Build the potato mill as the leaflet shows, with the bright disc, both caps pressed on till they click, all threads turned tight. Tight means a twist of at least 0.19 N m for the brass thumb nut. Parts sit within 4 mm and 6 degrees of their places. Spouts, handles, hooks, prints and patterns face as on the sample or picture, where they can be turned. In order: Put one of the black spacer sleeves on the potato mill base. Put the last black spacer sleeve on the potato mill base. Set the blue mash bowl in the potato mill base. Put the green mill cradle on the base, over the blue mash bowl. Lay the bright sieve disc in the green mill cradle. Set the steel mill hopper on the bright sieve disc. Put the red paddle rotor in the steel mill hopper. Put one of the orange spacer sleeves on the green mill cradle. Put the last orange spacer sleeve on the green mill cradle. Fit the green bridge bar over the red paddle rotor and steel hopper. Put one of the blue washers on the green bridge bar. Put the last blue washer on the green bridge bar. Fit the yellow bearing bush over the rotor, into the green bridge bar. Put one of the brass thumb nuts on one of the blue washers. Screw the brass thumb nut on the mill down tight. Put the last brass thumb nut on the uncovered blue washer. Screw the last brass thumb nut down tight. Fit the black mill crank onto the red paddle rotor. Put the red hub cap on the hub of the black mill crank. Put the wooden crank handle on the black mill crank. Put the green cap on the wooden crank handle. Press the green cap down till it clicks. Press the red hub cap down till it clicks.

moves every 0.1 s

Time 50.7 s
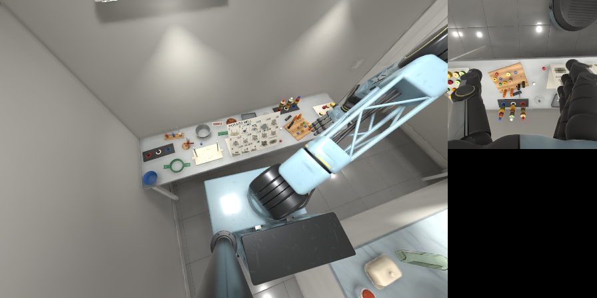C563 R671706397500600500402500478152t500408676i530590678m500590678r470590678e625551335

hold
R499500501
B500500499
R499499501 B500500498
R499499501 B500500497
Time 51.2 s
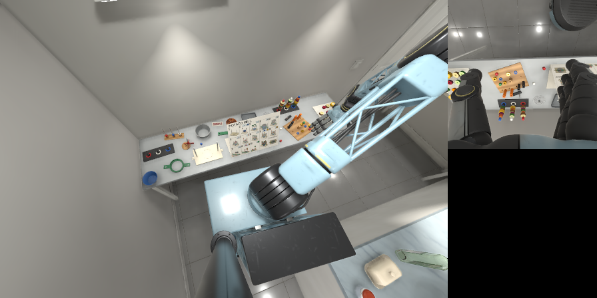C563 R671706397500600500402500478152t500408676i530590678m500590678r470590678e624551335

R498499501 B500500496
R497500502500499500500 B500500494
R497500503 B500500493
R496500504500499500500 B500500492
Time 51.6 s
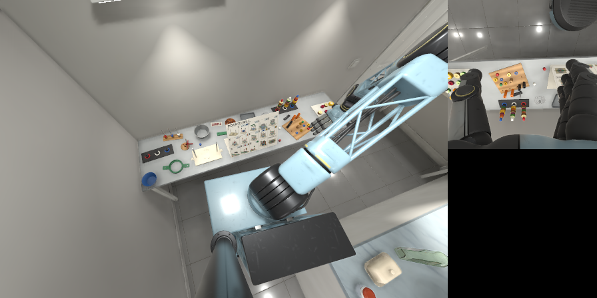C563 R670706398500600500403500477152t500408676i530590678m500590678r470590678e624550336

R494500505500499500500 B500500492
R492500506500498500500 B500500491
R491500507 B500500490
R491500508500498500500 B500500489
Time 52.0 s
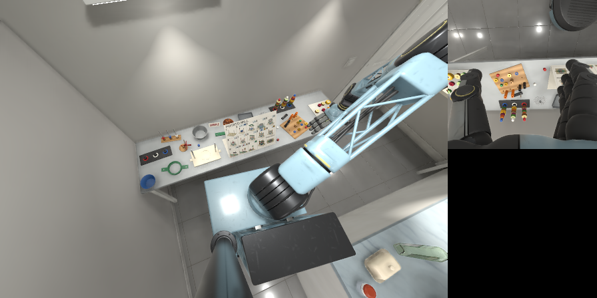C563 R668706400500600500403500475152t500408676i530590678m500590678r470590678e623550337

R491499508500498500500 B500500488
R489499509500498500500 B500500487
R488500509500498500500 B500500485
R487500510500497500500 B500500485
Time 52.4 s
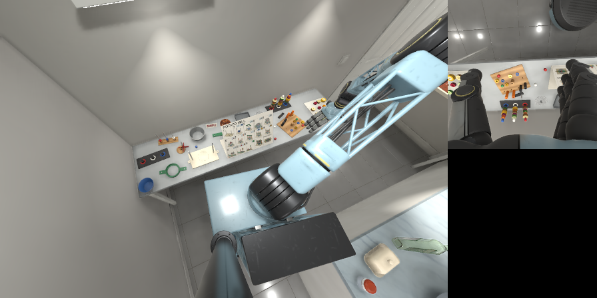C563 R664705404500600500404500473152t500408676i530590678m500590678r470590678e621550339

R486500511500497500500 B500500484
R484500513500497500500 B500500484
R483500513500497500500 B500500482
R483500512500497500500 B500500482
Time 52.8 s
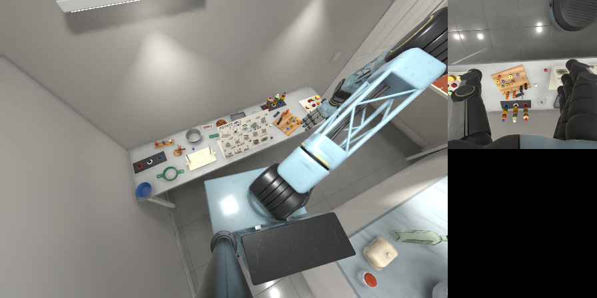C563 R658706409500600500405500469152t500408676i530590678m500590678r470590678e619550343

R483500512500497500500 B500500481
R481500513500496500500 B500500480
R480499514500496500500 B500500479
R479499514500496500500 B500500478
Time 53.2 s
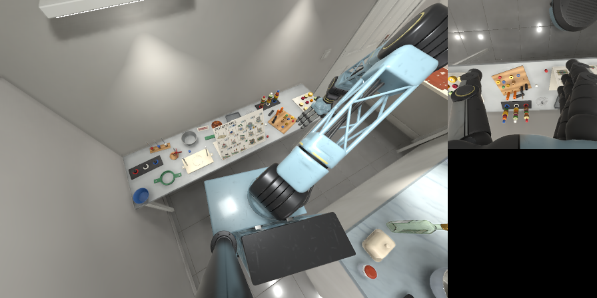C563 R650706414501600500407501464152t500408676i530590678m500590678r470590678e615550346

R478500514500496500500 B500500478
R477500514500496500500 B500500477
R475500515500496500500 B500500477
R475500515500496500500 B500500477
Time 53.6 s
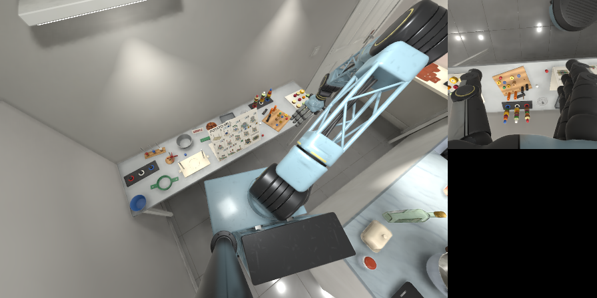C563 R641706420501600500409501459152t500408676i530590678m500590678r470590678e611550350

R473500515500495501500 B500500476
R473500515500495501500 B500500475
R473500515500495500500 B500500475
R472500515500495500500 B500500475
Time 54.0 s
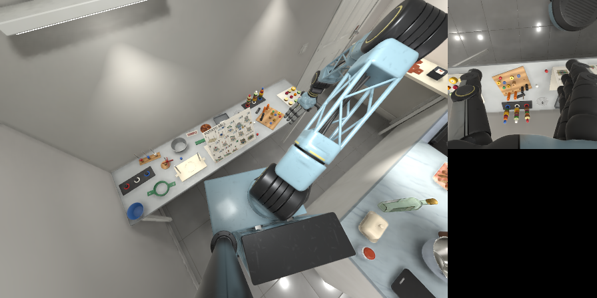C563 R632706426500600500412500453152t500408676i530590678m500590678r470590678e607550353

R470499514500495500500 B500500474
R470499513500495500500 B500500473
R471500513501495500500 B500500473
R469500513500495500500 B500500473
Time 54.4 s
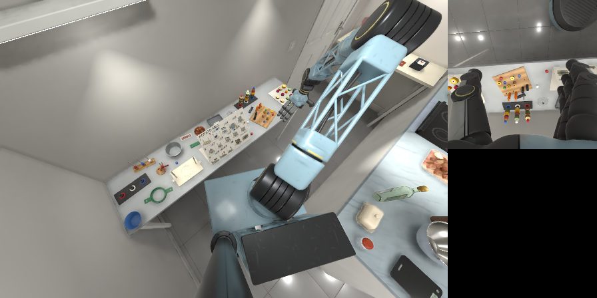C563 R619706432500600500416500446152t500408676i530590678m500590678r470590678e601549358

R467500512500495500500 B500500473
R466500512500495500500 B500500473
R467500512500494500500 B500500473
R467500511500494500500 B500500473
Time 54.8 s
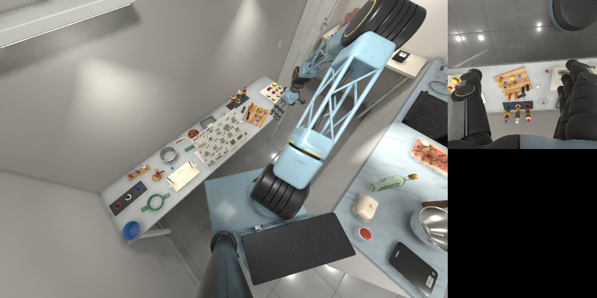C563 R606706437501600500420501440152t500408676i530590678m500590678r470590678e595549362

R467500511500495500500 B500500473
R466500510500495500500e482499509 B500500472
R466499509500495501500e482499509 B500500472
R466500508500494501500e483499508 B500500472
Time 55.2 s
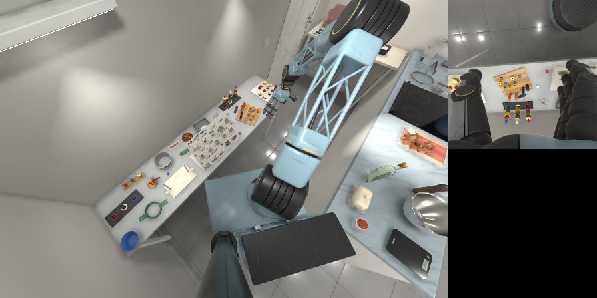C563 R592706441500600500424500435152t500408676i530590678m500590678r470590678e588549366

R466500508500494500500e484500508 B500500473
R464500508500494500500e483500508 B500500473
R464500507500495500500 B500500473
R465500506500495500500 B500500473
